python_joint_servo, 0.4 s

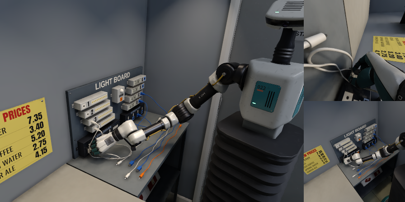R joints 3 36 69 2 -20 -22, 481 -609 42, 27 -72 -64, 94 33 4, 9, tips 15 30 125, 15 64 125, 6 44 72, -10 40 65, -22 40 57. Torso joints 457. Base. Camera 900 193 701, -66 -65 -38, -71 70 6
arm.servo_j([0.060, 0.635, 1.209, 0.040, -0.353, -0.381])
arm.gripper.move(0.009)
arm.move_thumb(0.015, 0.030, 0.125)
arm.move_index(0.015, 0.064, 0.125)
arm.move_middle(0.006, 0.044, 0.072)
arm.move_ring(-0.010, 0.040, 0.065)
arm.move_little(-0.022, 0.040, 0.057)
torso.move(0.457)
base.move(0.000, 0.000, 0.000)

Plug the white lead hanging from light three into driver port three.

arm.servo_j([0.045, 0.632, 1.208, 0.008, -0.324, -0.332])
arm.move_thumb(0.015, 0.029, 0.125)
arm.move_index(0.015, 0.063, 0.125)
arm.move_middle(0.006, 0.043, 0.074)
arm.move_ring(-0.010, 0.040, 0.066)
arm.move_little(-0.021, 0.040, 0.059)
